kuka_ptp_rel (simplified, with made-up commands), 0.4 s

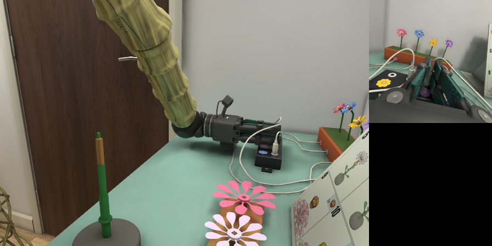R joints 100 -6 42 83 23 90 136, 927 123 66, 96 -26 -1, -26 -96 0, 10. Torso joints 594. Camera 756 -526 284, -8 95 -29, 100 9 2

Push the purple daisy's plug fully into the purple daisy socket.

PTP_REL {A1 -0.02, A2 0.02, A3 0.00, A4 -0.05, A5 0.01, A6 -0.04, A7 -0.06}
GRIP(31.6)
